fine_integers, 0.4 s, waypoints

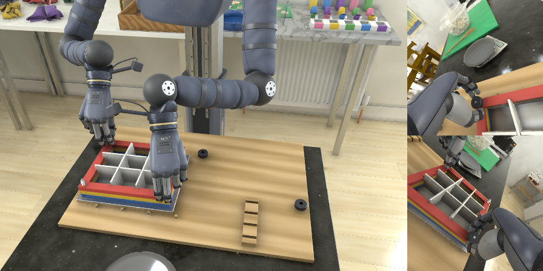R 445 -56 77, -1 2 -100, 95 31 0, 19, tips 18 29 124, 24 61 126, 7 64 126, -10 41 57, -22 41 52. L 560 170 78, 0 -1 -100, -86 -51 0, 29, tips 15 -24 124, 23 -69 125, 6 -69 125, -10 -41 63, -21 -39 58. Base. Camera 994 453 635, -72 -30 -62, -37 93 -2
44454,-5566,7663,-18313,-25333,-166,1870,1777,2884,12367,2442,6091,12588,671,6416,12615,-990,4139,5675,-2182,4103,5188,56007,17025,7750,27240,-15535,50,2949,1501,-2445,12405,2340,-6892,12537,646,-6895,12505,-991,-4077,6320,-2124,-3925,5850,0,0,0

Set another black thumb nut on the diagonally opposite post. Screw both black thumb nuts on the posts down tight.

44688,-6279,7754,-23866,-20382,-130,326,1367,4314,11937,2147,4868,12180,606,5108,12108,-989,4254,5565,-2176,4182,5113,55952,16891,7756,27317,-15490,-54,2904,1470,-2453,12406,2338,-6899,12535,642,-6818,12500,-991,-4079,6544,-2107,-3928,5908,-11,0,-4
